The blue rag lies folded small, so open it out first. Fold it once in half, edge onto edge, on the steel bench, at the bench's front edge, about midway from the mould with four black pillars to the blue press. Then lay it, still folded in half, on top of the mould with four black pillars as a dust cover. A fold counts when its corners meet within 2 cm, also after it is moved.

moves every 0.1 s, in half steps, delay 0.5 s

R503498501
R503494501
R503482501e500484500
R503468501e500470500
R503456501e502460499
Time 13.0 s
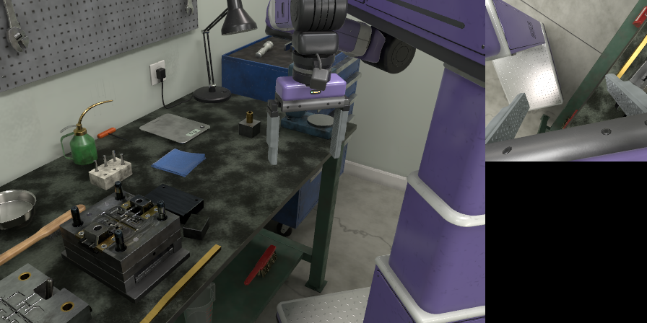C531 R527603424500600500402500479110e526557507

R503450501e504458498
R502452499e502458499
R502456499e500458500
R503458501e500460500
R504462500e500464500
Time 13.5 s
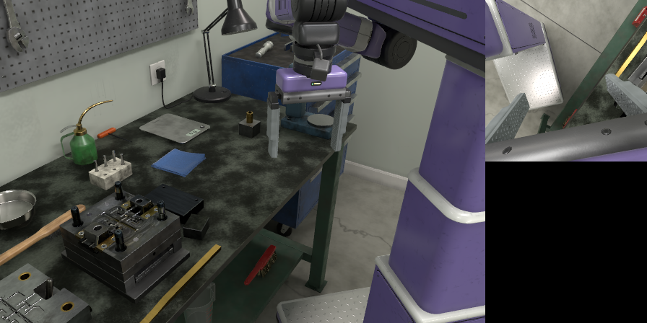C531 R527598425500600500402500479110e526552507

R503462501e500464500
R503460501e500462500
R503458501e500462500
R503460501e498462501
R503460501e498460501
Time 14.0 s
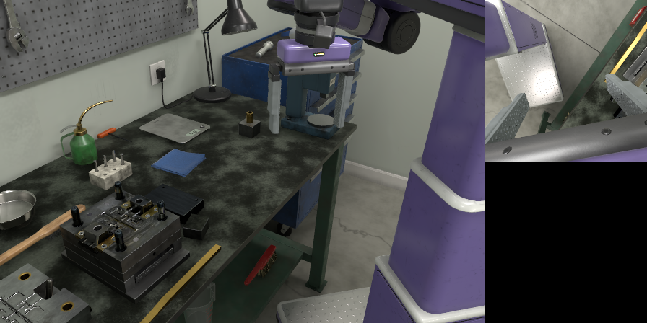C531 R527586424500600500402500479110e527540506

R503464501e498462501
R504474500e496472502
hold
hold
hold
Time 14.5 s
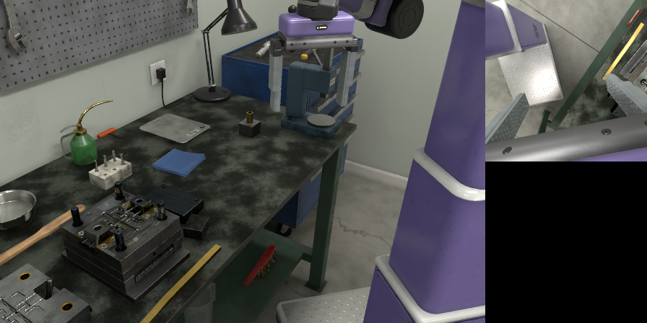C531 R527576424500600500402500479110e527532506

hold
R503496501
hold
Re498516494
Re494534490
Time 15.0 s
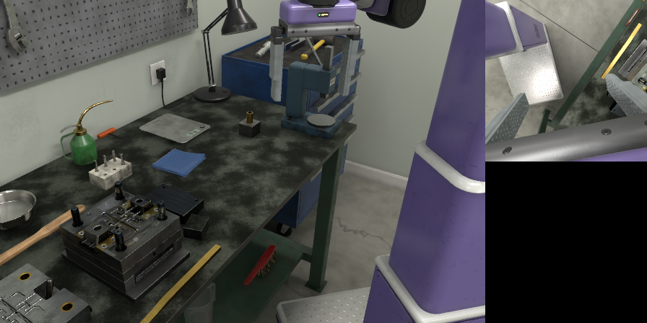C531 R527572424500600500402500479110e526526507

Re495540487
Re498538484
R499504507500502500460e492542492
R488514522500504500460e481540512
R475528543501508502460e468536537
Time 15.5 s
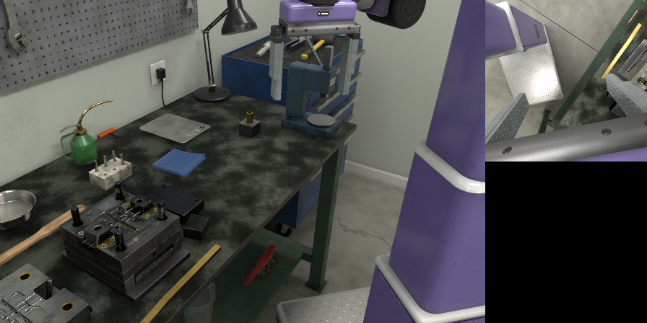C531 R527572424500600500402500479110e526527506

R463542563501512502460
R452554578500516500479
R445562588500518500500
R441566594500520500500e457566596
R441568598502520499500
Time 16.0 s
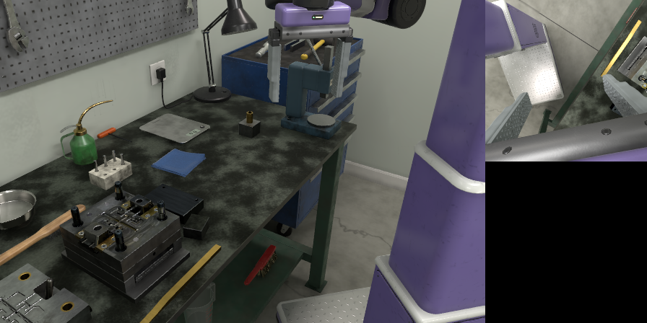C531 R525575428500600500402500481092e523539505

R440568596502518499500
R440566596500518500500e486586582
R502496499501500502500
hold
hold
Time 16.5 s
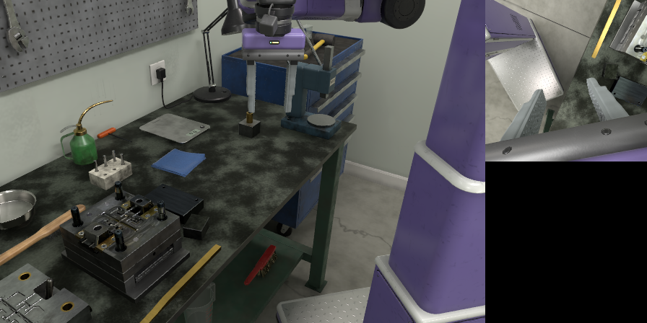C531 R510592450500600499400500497060e510552527

R501496502
R501496502
hold
hold
Re499494503
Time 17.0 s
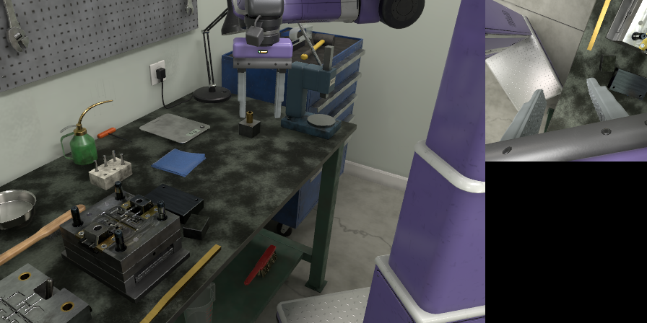C531 R507596455500600500400500500060e508557535

R501498502e500490504
Re499488507
R502500499e500490504
Re502486504
Re500484506
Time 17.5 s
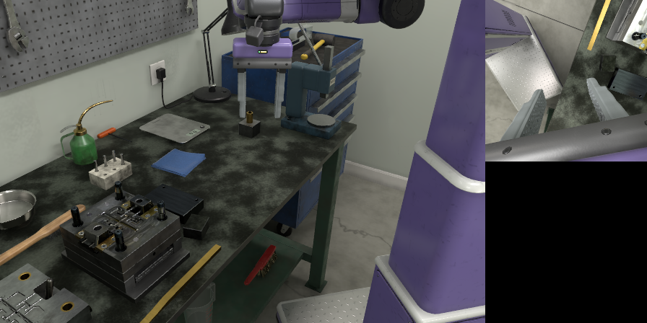C531 R507596455500600500400500500060e508557535

Re500486506
R503498501e501488502
R503496501e501492502
Re500490500
hold
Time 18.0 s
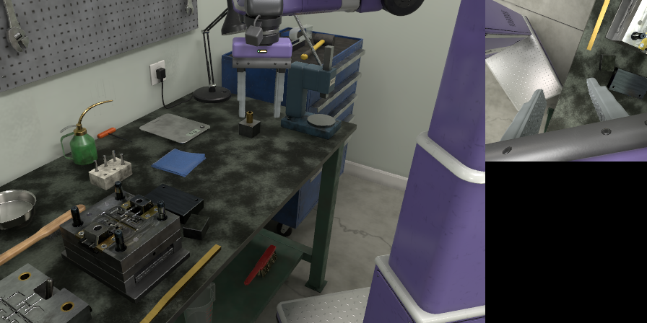C531 R507596455499600500400499500060e508554536

hold
hold
hold
R495514513500504500500e497502519
R485534526500508500500e494504533
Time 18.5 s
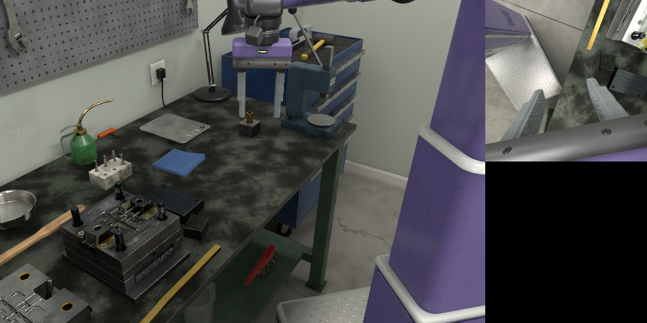C531 R507596455499600500400499500060e508550537

R477550540499510498500e493512546
R475558545499512498500e495520556
R472564548500512500500e496516554
R471564549500512500500e498512557
R469562552500514500500
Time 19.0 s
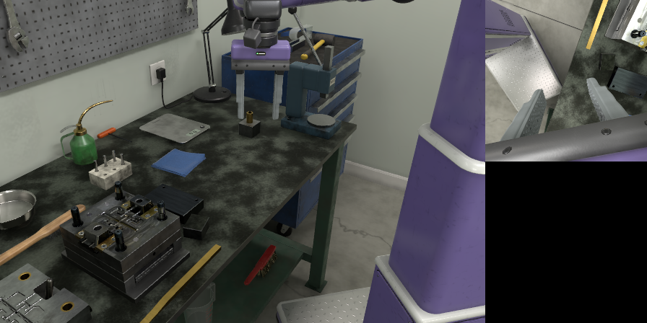C531 R506598457499600500400499502060e508550538

R468558554500512500500
R468556554498510501500
R464554558498512501500
R460554566500512500500
R453554574501510502500
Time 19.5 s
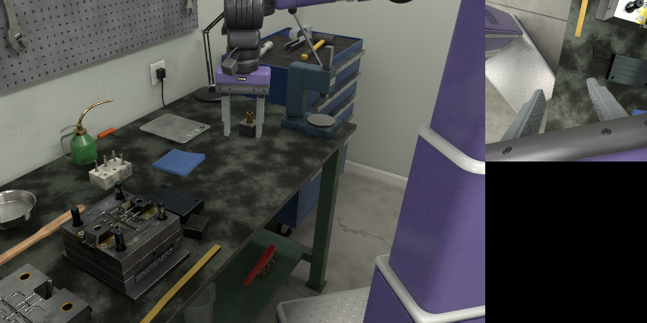C531 R497617471501600500401500515060e507556555

R449552582501510502500
R445548586500510500500
R445546588500510500500
R444546588500510500500e520524548
R444544588501510502500e519524542
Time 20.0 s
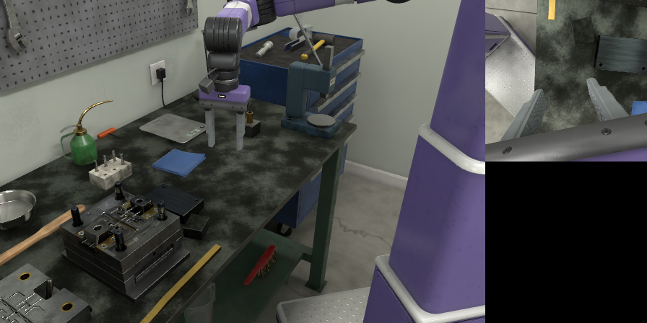C531 R487632486501600500403501524060e508562567

R445544588501510502500
R444544588501508502500
R444546588500508500500
R448542582500508500500
R453536576501508502500
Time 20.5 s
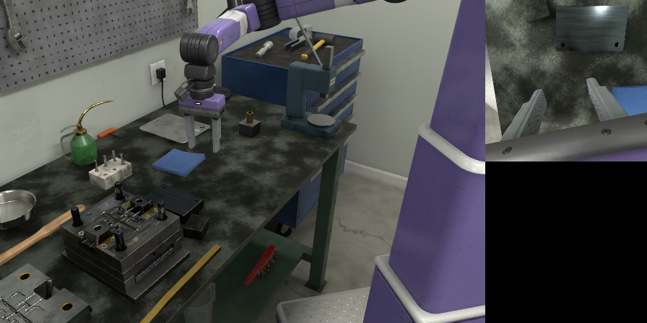C531 R471646510501600499406501533060e513568583

R464528558501506502500
R474520541501506502500
R487508521
R498500505
hold
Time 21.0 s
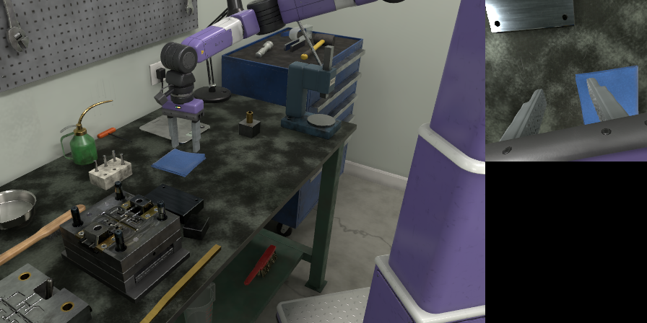C531 R456659534501600499409501541060e517573590

hold
hold
hold
R504494498
hold
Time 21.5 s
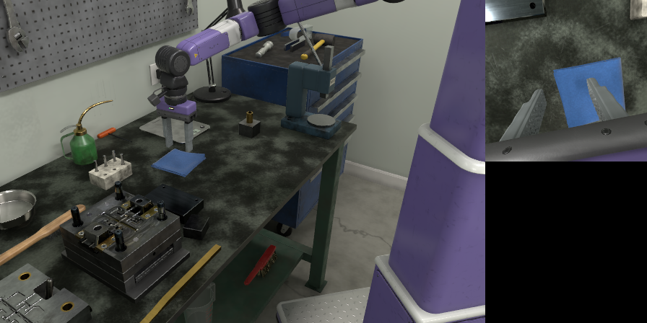C531 R451663541500600500410500544060e518574590

hold
R502496499
hold
R502500499500500500462
R503520501
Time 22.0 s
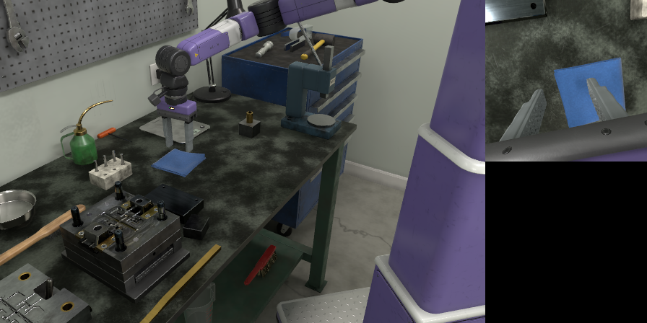C531 R451662541500600500410500544060e518574590

R501542502500502500500
R499560503
R500568504501504502500
R502562504
R501546502500502500500
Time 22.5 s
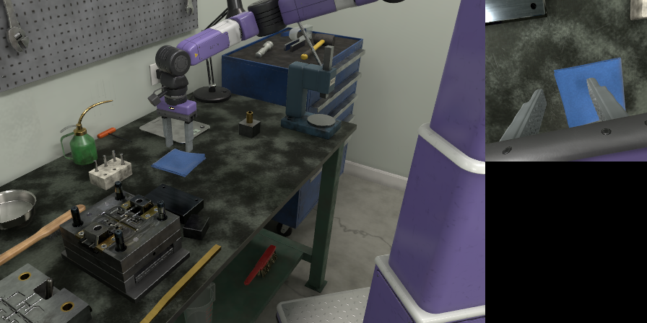C531 R451663541500600500410500544060e518574590

R501524502
hold
hold
hold
R500500500
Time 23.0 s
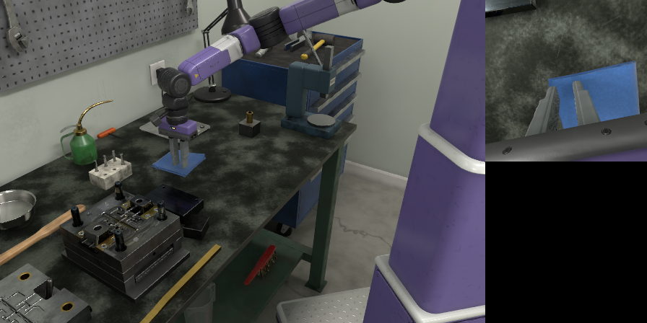C531 R451681542501600500411501546022e519582583

R500504500
R502508499
R502508499
R502508499
R503508501501500502500
